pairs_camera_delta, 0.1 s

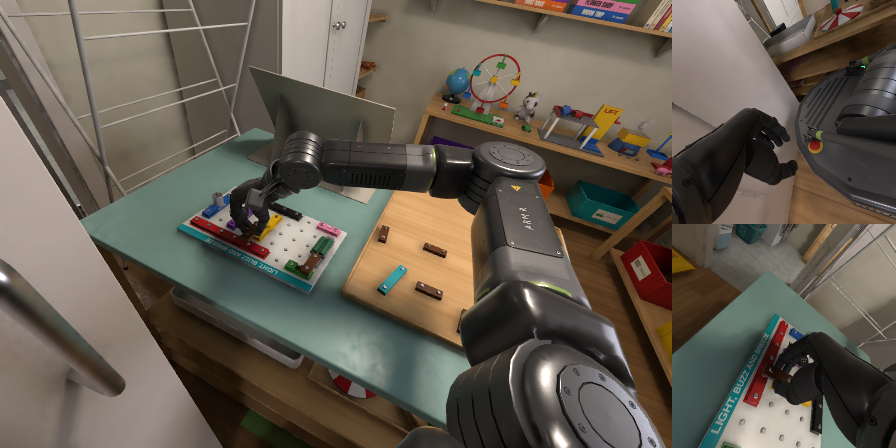R -180 8 599, -14 73 66, -89 -39 24, 15, tips 15 31 124, 24 60 126, 7 62 125, -10 42 56, -22 42 51. L -247 790 289, -5 63 77, 19 77 -61, 31, tips 15 -23 124, 21 -70 126, 4 -70 125, -12 -71 122, -28 -73 109. Base. Head -45 34. Camera 1246, 14 -74 -66

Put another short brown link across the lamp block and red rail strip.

R: position x=+0 y=+3 z=+5 rotation rx=+0.3 ry=+0.4 rz=+1.1 grip=-14 thumb thumb_x=+2 thumb_y=+20 thumb_z=-7 index index_x=-2 index_y=-11 index_z=-4 middle middle_x=-1 middle_y=-9 middle_z=-4 ring ring_x=+0 ring_y=+0 ring_z=+0 little little_x=+1 little_y=-1 little_z=+1 | L: position x=+0 y=+0 z=+0 grip=-1 thumb thumb_x=+0 thumb_y=+0 thumb_z=+0 index index_x=+0 index_y=+0 index_z=+0 middle middle_x=+0 middle_y=+0 middle_z=+0 little little_x=+0 little_y=-1 little_z=+0 | base forward=+0 left=+0 turn_left=+0.0
